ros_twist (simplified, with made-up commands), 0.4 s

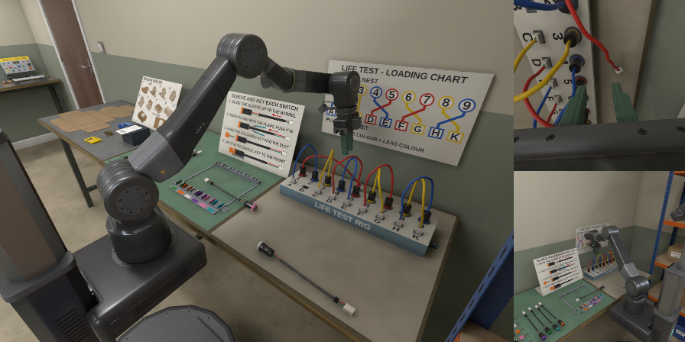R 712 -272 184, 0 -19 -98, 100 5 -1, 32. Base. Camera -143 -591 605, 65 57 -51, 65 -76 -2

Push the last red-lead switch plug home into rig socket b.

twist: {linear: {x: 0.055, y: -0.094, z: -0.172}, angular: {x: -0.03, y: -0.01, z: 0.68}}
gripper: {position: 0.032}
cmd_vel: {linear: {x: 0.000, y: 0.000}, angular: {z: 0.000}}
